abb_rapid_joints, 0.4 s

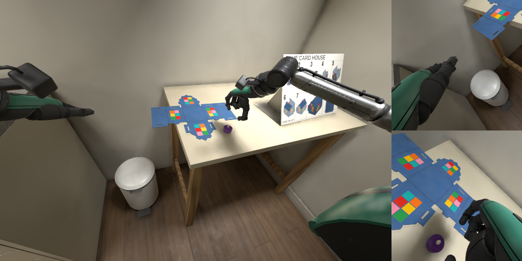R joints 62 86 -44 115 73 -65 31, 519 -371 925, -1 0 -100, 100 0 -1, 35, tips 15 12 112, 15 81 112, 6 44 74, -10 40 66, -21 39 60. L joints 111 58 -82 127 75 -81 56, 471 121 982, -5 2 -100, -97 25 5, 28, tips 56 -104 75, 26 -140 101, 5 -154 101, -18 -145 98, -40 -122 86. Torso joints 179. Base. Camera 174 -36 1229, 66 -35 -66, -39 -92 8
T_ROB_R: MoveAbsJ [62.3,86.1,-43.7,114.8,72.6,-65.2,30.8], vmax, fine, tool0;
T_ROB_R: g_MoveTo 35.1;
T_ROB_R: Set_thumb [14.6,12.4,112.1];
T_ROB_R: Set_index [15.1,81.2,112.4];
T_ROB_R: Set_middle [6.0,43.7,74.4];
T_ROB_R: Set_ring [-10.0,39.7,66.0];
T_ROB_R: Set_little [-21.4,38.8,59.7];
T_ROB_L: MoveAbsJ [110.8,57.6,-81.9,126.7,74.8,-80.5,55.7], vmax, fine, tool0;
T_ROB_L: g_MoveTo 28.4;
T_ROB_L: Set_thumb [55.5,-103.7,74.6];
T_ROB_L: Set_index [26.2,-140.0,101.3];
T_ROB_L: Set_middle [4.7,-154.3,101.5];
T_ROB_L: Set_ring [-17.8,-144.6,98.0];
T_ROB_L: Set_little [-39.8,-122.4,85.5];
Set_torso [178.6];
Set_base [0.0,0.0,0.0];

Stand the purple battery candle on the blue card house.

T_ROB_R: MoveAbsJ [62.0,84.0,-44.1,113.6,70.3,-65.1,31.2], vmax, fine, tool0;
T_ROB_R: g_MoveTo 35.0;
T_ROB_R: Set_thumb [14.4,12.5,111.6];
T_ROB_R: Set_index [15.1,81.3,111.8];
T_ROB_R: Set_middle [6.0,43.7,74.3];
T_ROB_R: Set_ring [-10.0,39.8,66.0];
T_ROB_R: Set_little [-20.6,39.0,59.6];
T_ROB_L: MoveAbsJ [104.4,75.0,-81.5,129.2,78.4,-71.6,35.6], vmax, fine, tool0;
T_ROB_L: g_MoveTo 28.6;
T_ROB_L: Set_thumb [55.6,-103.7,74.6];
T_ROB_L: Set_index [26.6,-142.5,97.3];
T_ROB_L: Set_middle [4.7,-155.7,100.2];
T_ROB_L: Set_ring [-17.9,-144.8,97.8];
T_ROB_L: Set_little [-40.2,-122.9,85.2];
